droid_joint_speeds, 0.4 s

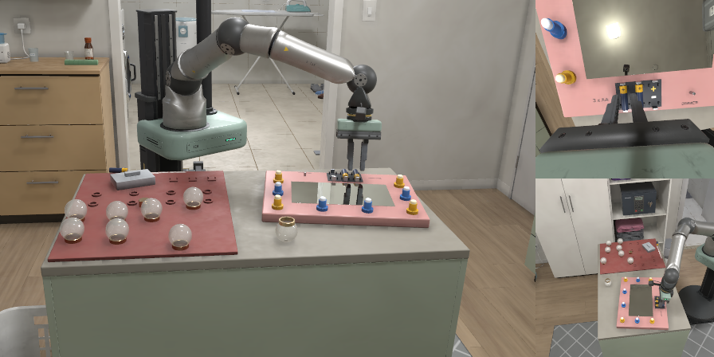R joints 12 60 49 66 -53 70 -101, 711 113 59, 13 -11 -99, -66 -75 0, 20. Torso joints 502. Base. Camera 1679 -988 563, -72 60 -35, 63 78 3

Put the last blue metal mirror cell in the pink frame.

[0.40, -0.18, 0.07, 0.23, 0.11, 0.00, 0.14, 0.82, 0.001, 0.000, 0.000, 0.000]
